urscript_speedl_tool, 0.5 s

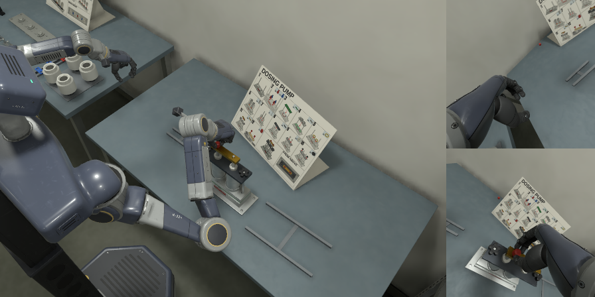R -22 1004 791, -1 100 3, 67 -2 74, 10, tips 15 33 124, 23 59 126, 6 56 125, -10 43 56, -22 42 51. L -392 1015 1138, 0 100 0, -79 0 -61, 32, tips 15 -23 124, 23 -70 125, 6 -71 125, -10 -40 66, -21 -39 59. Base. Camera 2123, 0 79 61, 100 0 0

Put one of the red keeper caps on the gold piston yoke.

speedl(in_tool([0.000, 0.000, 0.000, 0.00, 0.00, 0.00]), a=5) # right
rq_move(195) # right
set_thumb([-0.002, -0.027, 0.004]) # right
set_index([0.001, 0.025, 0.004]) # right
set_middle([0.000, 0.022, 0.002]) # right
set_ring([0.000, -0.001, 0.002]) # right
set_little([0.000, -0.001, 0.004]) # right
speedl(in_tool([0.000, 0.000, 0.000, 0.00, 0.00, 0.00]), a=5) # left
rq_move(168) # left
set_thumb([0.000, 0.000, 0.000]) # left
set_index([0.000, 0.000, 0.000]) # left
set_middle([0.000, 0.000, 0.000]) # left
set_ring([0.000, 0.000, 0.000]) # left
set_little([0.000, 0.000, 0.000]) # left
set_base([0.000, 0.000, 0.000])
